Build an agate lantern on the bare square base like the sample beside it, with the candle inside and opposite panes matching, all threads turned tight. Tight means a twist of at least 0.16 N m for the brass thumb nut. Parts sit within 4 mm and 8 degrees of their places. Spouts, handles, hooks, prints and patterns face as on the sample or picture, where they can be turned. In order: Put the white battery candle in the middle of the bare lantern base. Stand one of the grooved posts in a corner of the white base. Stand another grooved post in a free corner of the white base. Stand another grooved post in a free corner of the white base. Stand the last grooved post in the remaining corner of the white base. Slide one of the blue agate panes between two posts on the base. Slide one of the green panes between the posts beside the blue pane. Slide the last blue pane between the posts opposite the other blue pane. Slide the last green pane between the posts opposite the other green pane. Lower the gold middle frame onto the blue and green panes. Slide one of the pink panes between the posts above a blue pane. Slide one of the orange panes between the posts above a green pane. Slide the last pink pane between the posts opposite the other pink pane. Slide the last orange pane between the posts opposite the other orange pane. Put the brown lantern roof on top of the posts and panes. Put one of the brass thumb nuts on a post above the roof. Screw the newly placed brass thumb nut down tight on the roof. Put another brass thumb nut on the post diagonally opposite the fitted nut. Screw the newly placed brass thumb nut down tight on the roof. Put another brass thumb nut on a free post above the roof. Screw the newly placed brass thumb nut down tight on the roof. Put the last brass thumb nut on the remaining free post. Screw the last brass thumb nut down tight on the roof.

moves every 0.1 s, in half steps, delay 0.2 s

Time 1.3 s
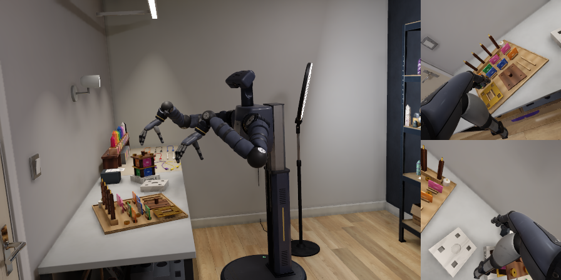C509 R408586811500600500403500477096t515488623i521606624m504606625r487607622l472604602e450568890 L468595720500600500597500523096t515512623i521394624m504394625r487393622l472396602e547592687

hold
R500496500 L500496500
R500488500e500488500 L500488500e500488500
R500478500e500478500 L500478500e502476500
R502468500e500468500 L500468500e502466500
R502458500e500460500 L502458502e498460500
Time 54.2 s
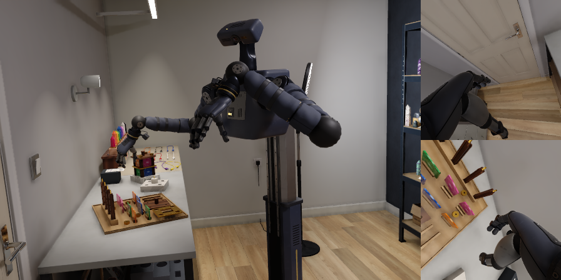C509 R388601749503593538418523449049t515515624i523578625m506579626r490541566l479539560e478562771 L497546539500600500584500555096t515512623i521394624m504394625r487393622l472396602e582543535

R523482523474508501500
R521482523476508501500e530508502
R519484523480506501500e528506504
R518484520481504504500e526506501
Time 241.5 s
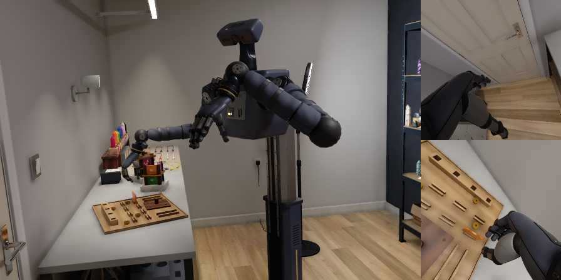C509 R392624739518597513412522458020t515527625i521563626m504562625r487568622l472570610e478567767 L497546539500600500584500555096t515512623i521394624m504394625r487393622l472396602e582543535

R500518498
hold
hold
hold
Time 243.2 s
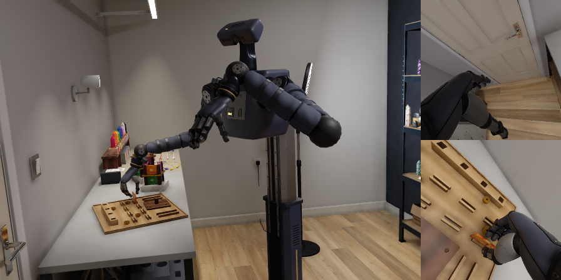C509 R391640736517598512412520456019t515528625i521562626m504561625r487568622l472570610e478572762 L497546539500600500584500555096t515512623i521394624m504394625r487393622l472396602e582543535

Rt501506499i500497499m500496498
Rt501505500i500497500m500496499
Ri500496499m500496499
Rm501496499
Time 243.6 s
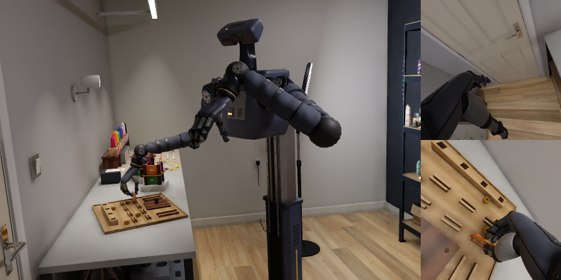C509 R391640736517598512412520456005t515535624i521556624m504555622r487568622l472570610e478572762 L497546539500600500584500555096t515512623i521394624m504394625r487393622l472396602e582543535

Ri500496499m501496499
Rt500502499i499495498m501496498
Rt499501499i499495498m500495497
Ri499495498m500495497
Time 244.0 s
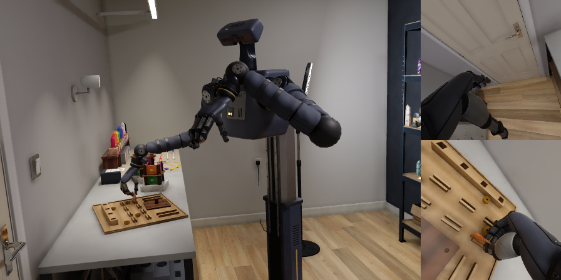C509 R391640736517598512412520456002t515535625i521553623m505552622r487568622l472570610e478572762 L497546539500600500584500555096t515512623i521394624m504394625r487393622l472396602e582543535

Rt499504499i500495498
R500498500t500507498i500495498m500496498
R500492500t500510498i500495498m500496498
R500484500
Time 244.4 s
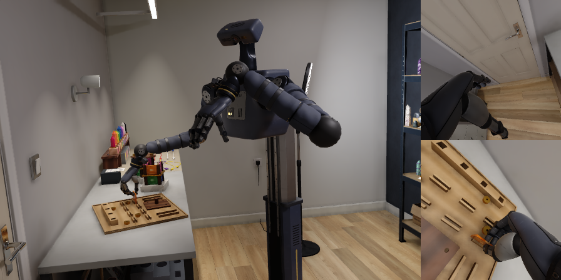C509 R391640736517598512412520456001t514533625i521550622m505549620r487568622l472570610e478572762 L497546539500600500584500555096t515512623i521394624m504394625r487393622l472396602e582543535

R500472500
R500460500
R499442506502504500500
R502430514502512498500
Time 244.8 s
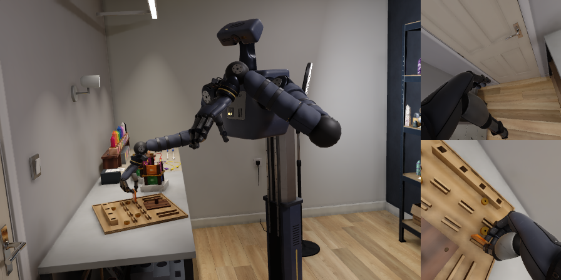C509 R391634736516598512412520457001t514534625i521550623m504549620r487568622l472570610e478570764 L497546539500600500584500555096t515512623i521394624m504394625r487393622l472396602e582543535

R507428527500524500500
R509436537498532500500
R509450539498536498500
R507460539500536498500
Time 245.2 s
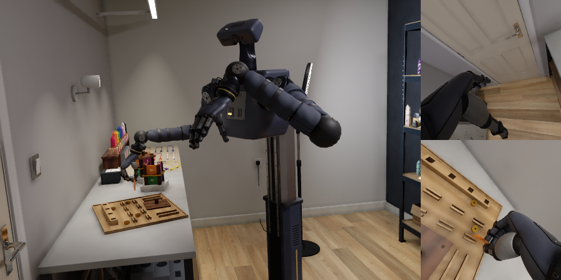C509 R392619742518598509406520471001t514534625i521550623m504549620r487568622l472570610e481566769 L497546539500600500584500555096t515512623i521394624m504394625r487393622l472396602e582543535

R509468539500536498500
R509472539500536498500
R509476541500536498500
R509478543500536500500
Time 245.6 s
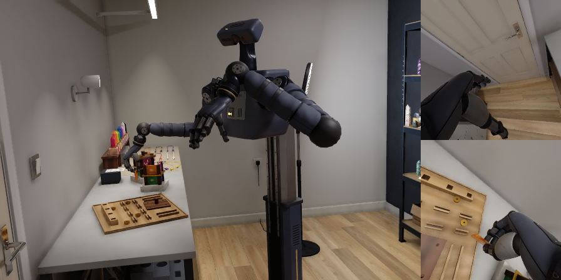C509 R394611750521598503402521498001t514534625i521550623m504549620r487568622l472570610e484566770 L497546539500600500584500555096t515512623i521394624m504394625r487393622l472396602e582543535

R510478546500536500500
R510480546500536498500
R510482546500536498500
R510484546502536498500
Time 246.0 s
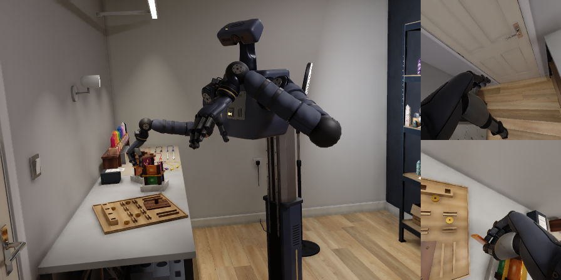C509 R396606760521598497406522525001t514534625i521550623m504549620r487568622l472570610e487566771 L497545540500600500584500555096t515512623i521394624m504394625r487393622l472396602e582543535

R512484546502536498500
R512484546500536500500
R510484546500536500500
R510484546500534500500
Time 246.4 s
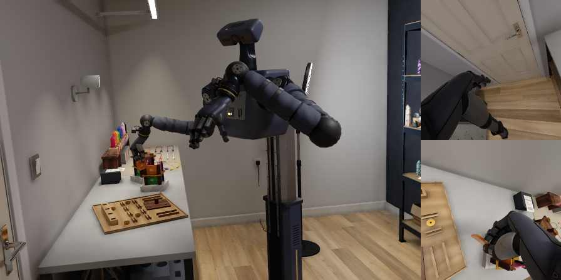C509 R398603770520598491416522550001t514534625i521550623m504549620r487568622l472570610e488567771 L497546539500600500584500555096t515512623i521394624m504394625r487393622l472396602e582543535

R510484546500534500500
R512484546500536498500
R512484546500536498500
R510484548500536500500
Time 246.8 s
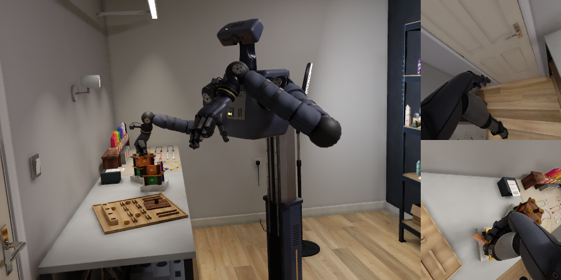C509 R401599780517597486433522571001t514534625i521550623m504549620r487568622l472570610e487567770 L497546540500600500584500555096t515512623i521394624m504394625r487393622l472396602e582543535

R510484546500536500500
R512482546500536500500
R512484546500536500500e491488507
R510484546500536500500
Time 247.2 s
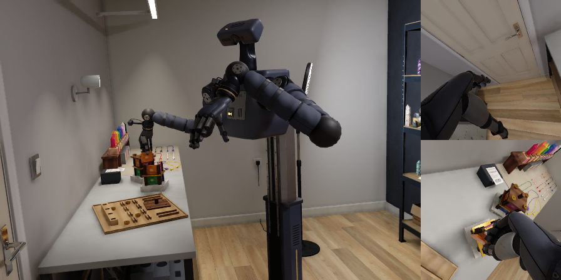C509 R403596790513597481455523587001t514534625i521550623m504549620r487568622l472570610e486566770 L497546540500600500584500555096t515512623i521394624m504394625r487393622l472396602e582543535

R512484546500536500500
R512484548500536500500
R513486554500536500500
R515490560500534500500
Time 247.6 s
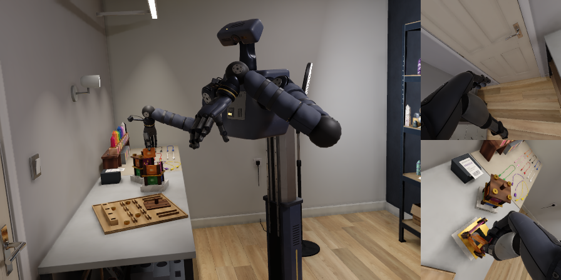C509 R405593800507597478481523595001t514534625i521550623m504549620r487568622l472570610e483563772 L497546540500600500584500555096t515512623i521394624m504394625r487393622l472396602e582543535

R516502563500528500500
R515514558500520498500
R509524539500512498500
R504526517
